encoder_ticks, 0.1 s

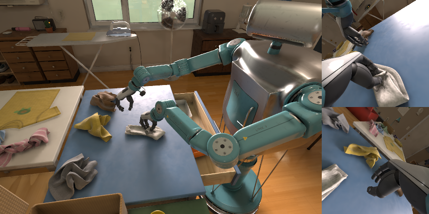R joints 70 23 -51 71 31 -75 41, 681 -193 185, -2 0 -100, 99 -10 -2, 24, tips 16 27 124, 21 66 125, 4 66 125. L joints 75 9 -77 77 49 -58 26, 565 -64 145, 0 0 -100, -73 69 0, 9, tips 15 -35 123, 21 -58 124, 4 -60 124. Torso joints 250. Base. Camera 607 553 785, -12 -77 -63, -99 15 1
2844,2307,1463,2860,2405,1195,2516,24,16,27,124,21,66,125,4,66,125,2900,2149,1170,2926,2603,1384,2340,9,15,-35,123,21,-58,124,4,-60,124,250,0,0,2048

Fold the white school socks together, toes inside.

2848,2301,1463,2855,2398,1185,2529,19,15,32,123,21,63,125,4,64,125,2912,2147,1177,2931,2613,1369,2339,11,15,-34,124,21,-58,124,4,-60,124,250,0,0,2048
